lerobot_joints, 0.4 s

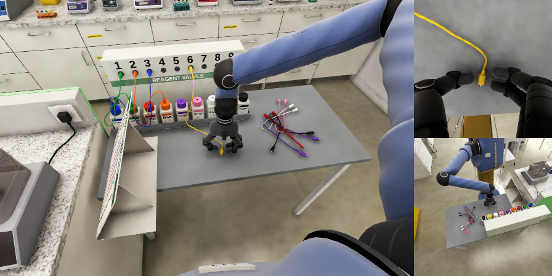R joints 99 42 -120 121 -66 -6 -89, 610 -215 817, -1 0 -100, -25 -97 0, 31, tips 0 -27 158, 15 26 160, -15 26 160. Torso joints 697. Base. Camera 131 -25 1508, 62 -16 -77, -25 -97 0
{"j1.pos": 99.2, "j2.pos": 41.9, "j3.pos": -120.0, "j4.pos": 121.4, "j5.pos": -66.3, "j6.pos": -6.0, "j7.pos": -89.0, "grip.pos": 20, "thumb_x.pos": 0.0, "thumb_y.pos": -27.3, "thumb_z.pos": 158.2, "index_x.pos": 15.2, "index_y.pos": 25.8, "index_z.pos": 159.8, "middle_x.pos": -15.2, "middle_y.pos": 25.7, "middle_z.pos": 160.2, "t1.pos": 696.5, "forward.pos": 0.0, "left.pos": 0.0, "turn_left.pos": 0.0}

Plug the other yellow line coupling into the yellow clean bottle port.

{"j1.pos": 97.7, "j2.pos": 41.7, "j3.pos": -120.3, "j4.pos": 120.6, "j5.pos": -65.5, "j6.pos": -7.3, "j7.pos": -89.6, "grip.pos": 20, "thumb_x.pos": 0.0, "thumb_y.pos": -27.2, "thumb_z.pos": 158.2, "index_x.pos": 15.2, "index_y.pos": 25.8, "index_z.pos": 160.6, "middle_x.pos": -15.2, "middle_y.pos": 25.6, "middle_z.pos": 160.3, "t1.pos": 696.5, "forward.pos": 0.0, "left.pos": 0.0, "turn_left.pos": 0.0}
